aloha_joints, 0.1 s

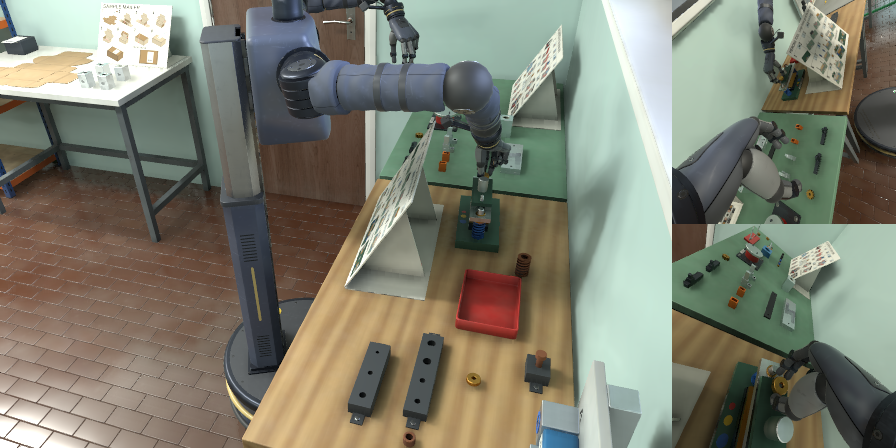R joints 101 35 -130 102 72 -21 30, 539 -92 934, 0 0 -100, 64 77 0, 28, tips 15 25 124, 23 67 126, 6 68 126, -10 40 65, -22 39 58. L joints 102 90 -98 103 123 -75 -60, 418 399 1093, 0 0 -100, -33 94 0, 57, tips 15 -11 124, 24 -82 125, 6 -83 126, -10 -40 66, -21 -40 59. Torso joints 762. Base. Camera -6 -1329 1672, 9 82 -56, 99 -13 -4
[1.788, 1.566, -1.708, 1.800, 2.143, -1.304, -1.055, 0.59, 0.015, -0.011, 0.124, 0.024, -0.082, 0.125, 0.006, -0.083, 0.126, -0.010, -0.040, 0.066, -0.021, -0.040, 0.059, 1.765, 0.605, -2.266, 1.772, 1.251, -0.361, 0.522, 0.29, 0.015, 0.025, 0.124, 0.023, 0.067, 0.126, 0.006, 0.068, 0.126, -0.010, 0.040, 0.065, -0.022, 0.039, 0.058, 0.762, 0.000, 0.000, 0.000]

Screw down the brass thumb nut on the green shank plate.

[1.787, 1.566, -1.708, 1.798, 2.144, -1.304, -1.056, 0.59, 0.015, -0.011, 0.124, 0.024, -0.082, 0.125, 0.006, -0.083, 0.126, -0.010, -0.040, 0.065, -0.021, -0.040, 0.059, 1.764, 0.604, -2.265, 1.771, 1.251, -0.363, 0.526, 0.24, 0.015, 0.025, 0.124, 0.023, 0.062, 0.126, 0.006, 0.063, 0.126, -0.010, 0.040, 0.067, -0.021, 0.039, 0.060, 0.762, 0.000, 0.000, 0.000]
